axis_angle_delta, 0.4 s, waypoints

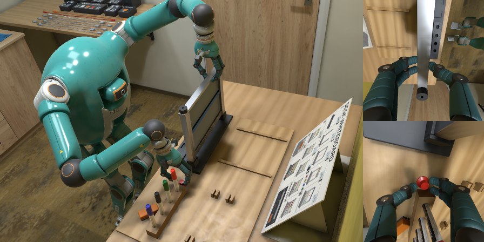R 567 -224 36, 25 1 -97, 93 26 24, 24, tips 0 -21 145, 12 20 146, -12 21 146. L 564 80 284, 1 1 -100, -100 0 -1, 17, tips 0 17 144, 12 -17 145, -12 -17 145. Base. Camera 1060 -836 980, -44 62 -65, 87 48 -14

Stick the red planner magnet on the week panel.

right position: 0.1 0.0 -0.2; gripper: 2.6; thumb: 0.0 0.0 0.1; index: 0.0 0.0 0.0; middle: 0.0 -0.2 0.1
left position: 0.1 0.0 -0.7; rotation: 0.38 0.89 -0.26 0.4; gripper: 0.3; thumb: 0.0 -2.7 -1.3; index: 0.0 2.4 -1.1; middle: 0.0 2.2 -0.9
base: 0.0 0.0 0.0
